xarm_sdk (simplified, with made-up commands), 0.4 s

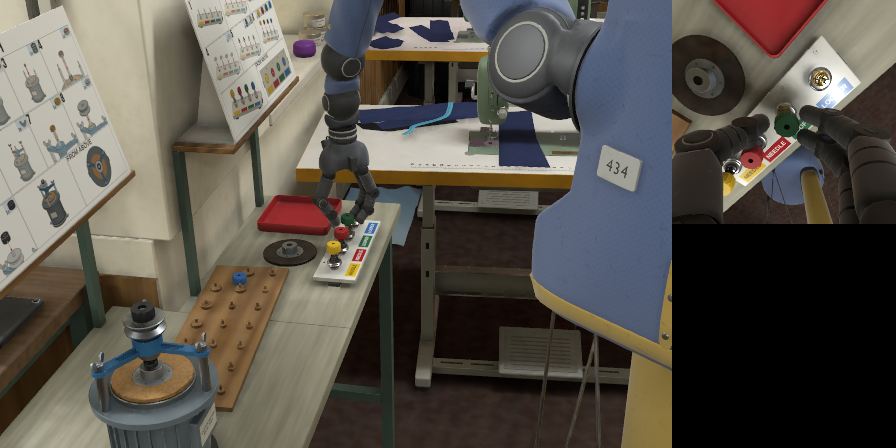R -55 -860 81, -1 0 -100, -98 22 1, 33, tips 0 -28 177, 15 27 178, -15 27 178. Base. Camera 1063 538 936, -55 -71 -44, -78 63 -4
arm.set_servo_cartesian([-55.3, -860.3, 80.7, 179.6, -0.3, -102.7])
arm.set_gripper_position(182)
arm.move_thumb(0.0, -28.4, 176.6)
arm.move_index(15.2, 26.8, 177.6)
arm.move_middle(-15.2, 26.8, 177.7)
base.move(0.0, 0.0, 0.0)

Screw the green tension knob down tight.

arm.set_servo_cartesian([-55.9, -858.4, 80.4, 179.6, -0.1, -60.0])
arm.set_gripper_position(181)
arm.move_index(15.2, 26.0, 177.6)
arm.move_middle(-15.2, 26.9, 177.6)
base.move(0.1, 0.0, 0.0)
